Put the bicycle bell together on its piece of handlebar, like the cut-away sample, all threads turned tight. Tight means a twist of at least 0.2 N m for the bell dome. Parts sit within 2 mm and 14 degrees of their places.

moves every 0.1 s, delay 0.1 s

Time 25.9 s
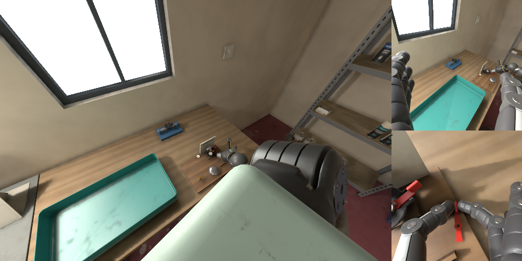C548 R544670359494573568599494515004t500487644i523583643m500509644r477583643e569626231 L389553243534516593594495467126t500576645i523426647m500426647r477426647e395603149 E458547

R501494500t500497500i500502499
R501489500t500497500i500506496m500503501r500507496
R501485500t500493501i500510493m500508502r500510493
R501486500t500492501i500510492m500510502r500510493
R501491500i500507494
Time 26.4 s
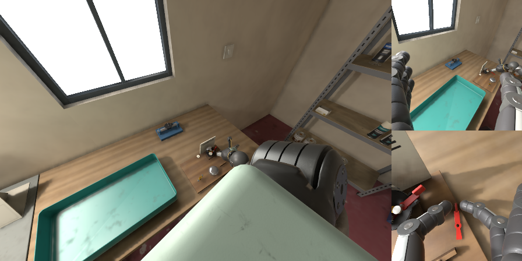C548 R544665358494573568599494515015t500482644i523592638m500515645r477592638e570626232 L389553243534516593594495467126t500576645i523426647m500426647r477426647e395603149 E458547

Rr500506496
Ri500505496
Ri500505496
R501502500t500503500i500509492m500498500r500507494
R501507501t500502499m500497499
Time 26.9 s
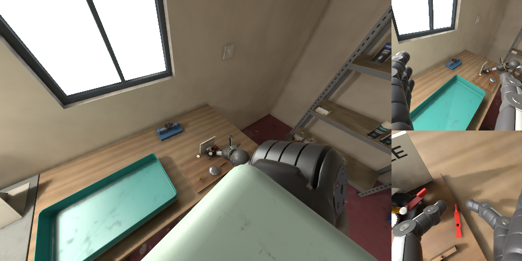C548 R544664358494573568599494515026t500477645i523595635m500521646r477597634e571626232 L389553243534516593594495467126t500576645i523426647m500426647r477426647e395603149 E458547

R501511501t500501500m500501500
R501512500t500503500m500498500
R501510500500500501500t500504501m500497501r500501499
R500507500t500504500
R500505500t500501500m500499500
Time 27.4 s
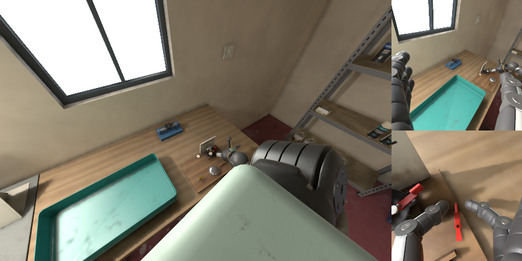C548 R544669359493573568599495515020t500481645i523598633m500518647r477602630e569627232 L389553243534516593594495467126t500576645i523426647m500426647r477426647e395603149 E458547

Rt500505499i500504496m500494498r500499501
Rt500502500i500505496m500498500r500500499
Rt500503499i500504496m500494498r500499501
Rt500507497i500501499m500490496r500496504
R502500500t500512496i500497503m500483493r500494505
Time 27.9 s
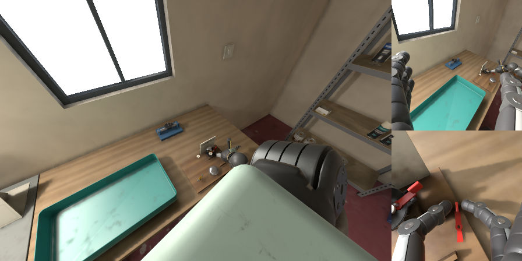C548 R544670359493573568599495515011t500484644i523599632m500513645r477602630e569627232 L389553243534516593594495467126t500576645i523426647m500426647r477426647e395603149 E458547

Rt500511496i500495504m500485494
Rt500509497i500495504r500492506
Ri500495504m500489496r500496503
Rt500508497i500495503r500498501
Rm500488495
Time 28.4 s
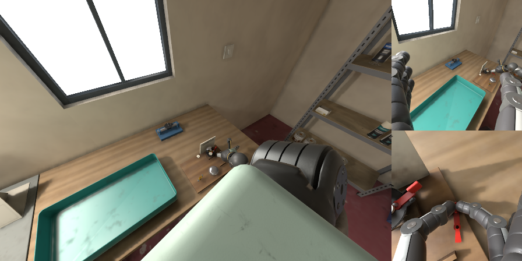C548 R544670359493573568599495515000t500489643i523592638m500506643r477589640e569627232 L389553243534516593594495467126t500576645i523426647m500426647r477426647e395603149 E458547

Rt500509496i500497502
Ri500495503r500502499
hold
hold
hold
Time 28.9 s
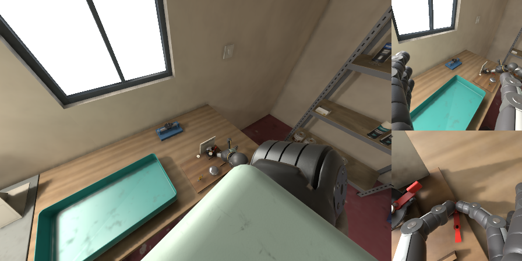C548 R544670359493573568599495515000t500489643i523585642m500506644r477587641e569627232 L389553243534516593594495467126t500576645i523426647m500426647r477426647e395603149 E458547

Ri500498501m500488494
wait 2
Rt500506498m500492497
Rt500501499i500501500m500498499
Rt500499500m500501500
hold
Rt500499500m500501500
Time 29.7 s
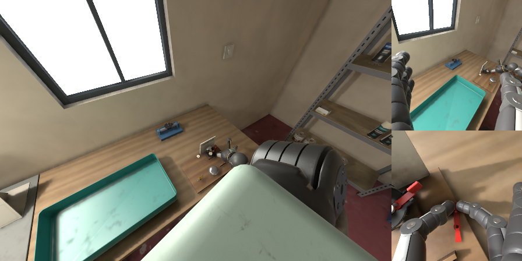C548 R544670359493573568599495515002t500487644i523585643m500508644r477588640e569627232 L389553243534516593594495467126t500576645i523426647m500426647r477426647e395603149 E458547

Ri500500499
R501499500t500498500i500501499m500502500
R501494500t500498500i500500499m500502500
R501489500
R501485500t500494500i500508495m500507501r500506495
R501485500t500492501i500513492m500511502r500509493
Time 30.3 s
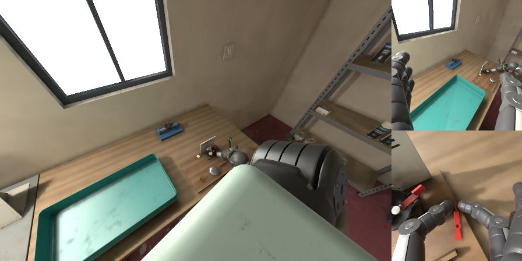C548 R544666359493573568599495515008t500485644i523585642m500510644r477589640e570627232 L389553243534516593594495467126t500576645i523426647m500426647r477426647e395603149 E458547

R501491500t500492501i500513491m500511502r500507494
Ri500510492r500507495
Ri500505496m500504501r500512491
hold
R501502501t500502500i500506495m500499500
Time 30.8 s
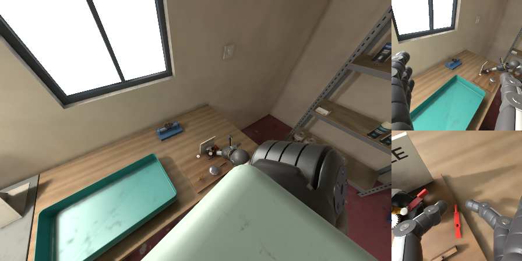C548 R544664359493573568599495515026t500477645i523598633m500521646r477599632e570627232 L389553243534516593594495467126t500576645i523426647m500426647r477426647e395603149 E458547

R500507501500502500500t500502500m500497500r500503497
R500511500500503499500t500499500m500501500
R500512499t500502500m500498500
R500510499500500500500t500504500i500501499m500496500
R501508500
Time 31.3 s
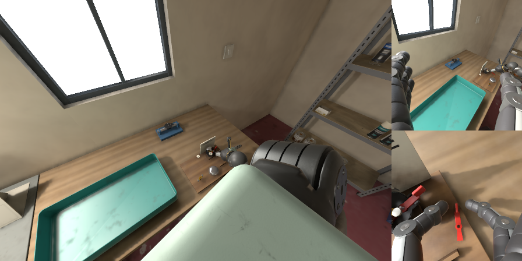C548 R544669359495573568599494513022t500479645i523602630m500519646r477599632e567627231 L389553243534516593594495467126t500576645i523426647m500426647r477426647e395603149 E458547

R502505500t500504500m500496500
R501502500t500503499i500500499m500495498r500503497
Rt500499500i500501499m500501500r500504497
Rt500501500m500499500
Rt500504499i500501499m500494499r500502498
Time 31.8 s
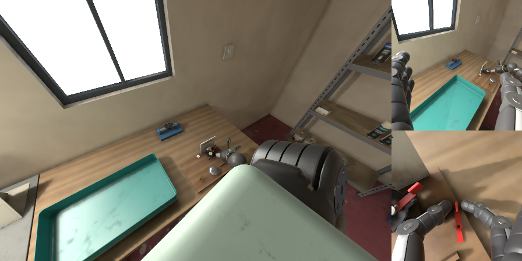C548 R544670359495573568599495513014t500483644i523600632m500515646r477601631e567627231 L389553243534516593594495467126t500576645i523426647m500426647r477426647e395603149 E458547

Rt500508497i500498502m500487495r500497502
Rt500511496i500494504m500483493r500494505
Rt500510496i500493505m500486494r500494505
Rt500508497i500494505r500494505
Rt500508497i500493504r500493505
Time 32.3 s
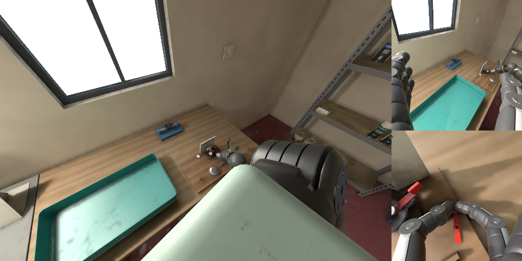C548 R544670359495573568599495513000t500489642i523593637m500506643r477595635e567627231 L389553243534516593594495467126t500576645i523426647m500426647r477426647e395603149 E458547

Ri500493504m500490496r500493505
Ri500493504r500493504
Rt500508497i500493504m500489495r500493504
Ri500493504
Ri500494503r500494503
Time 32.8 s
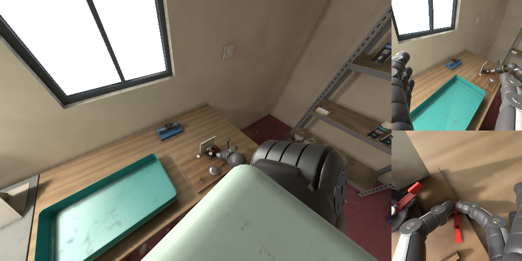C548 R544670359495573568599494513000t500489643i523583643m500506643r477585642e567627231 L389553243534516593594495467126t500576645i523426647m500426647r477426647e395603149 E458547

R501499500
R501495500t500509497i500497501m500488495r500495502
R502491500r500496502e506499502
R502487500
R502487500
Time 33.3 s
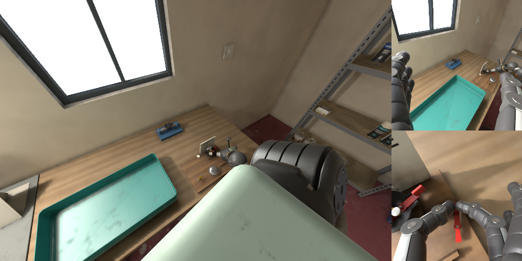C548 R544667359495573568599494513000t500489643i523578645m500506644r477579645e568627232 L389553243534516593594495466126t500576645i523426647m500426647r477426647e395603149 E458547

R501492501t500510496m500487494
hold
hold
hold
R506496506
R511492514
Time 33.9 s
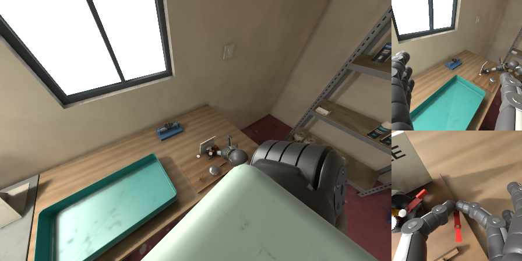C548 R544664359495573568599495513000t500490643i523578645m500506644r477578645e570627233 L389553243534516593594495467126t500576645i523426647m500426647r477426647e395603149 E458547

R513489523
R514486529
R512481536e512511551
R508478542m500486493r500499500e507511562
R499477544e496511567
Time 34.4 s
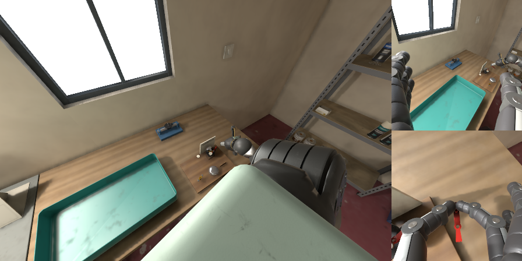C548 R550656375495573568599495513000t500490643i523578645m500506644r477578645e575633257 L389552243534516593594495466126t500576645i523426647m500426647r477426647e395603149 E458547

R488477543498502499500e485510570
R477480537495507497500e463510570
R469482533493512495500e441509564
R460485528492517494500e455500556
R451488522491520493500e481488556
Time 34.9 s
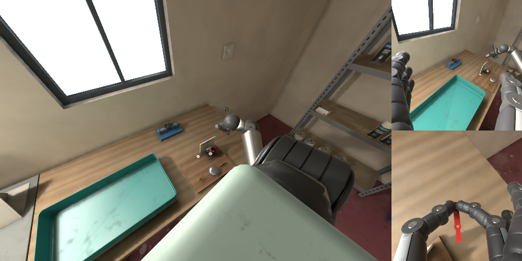C548 R539646396507578563600491500000t500490643i523578645m500506644r477577645e556636292 L389553243534516593594495467126t500576645i523426647m500426647r477426647e395603148 E458547

R449491515493522492500e496478559
R450495512496523493500e494472560
R450498510500523495500e487470556
R448499509504521498500e480470549
R447500508507518500500e477469543
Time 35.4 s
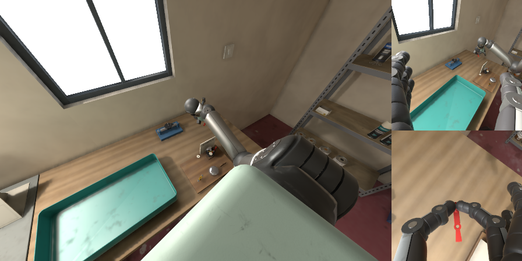C548 R512642404540579546589479459000t500490643i523578645m500506644r477577645e550621323 L390553243534516593594495467126t500576645i523426647m500426647r477426647e395603148 E458547

R447500507510516502500e472467538
R449502507511514504500e465470530
R450503508510511505500e457474521
R451504509507507504500e450478512
R452504510504503502500e444481504
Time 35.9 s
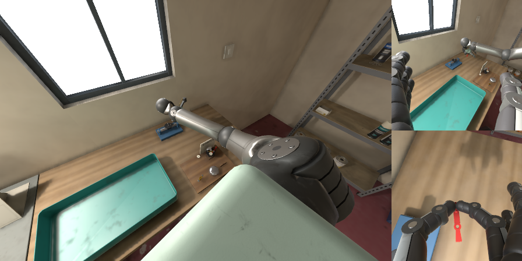C548 R484643409550574546574492433000t500490643i523578645m500506644r477577645e530606338 L390553243534516593594495467126t500576645i523426647m500426647r477426647e396603148 E458547

R457504510502501501500e445484497
R464504510e449486492
R473504509e456487490
R480504507e463487489
R490502504e478492492
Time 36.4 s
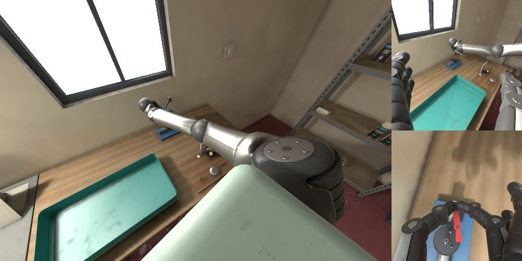C548 R464646415551573547572494431000t500490643i523578645m500506644r477577645e504597335 L390552243534516593594495467126t500576645i523426647m500426647r477426647e396603148 E458547

Re491497496
hold
hold
R501500499
hold
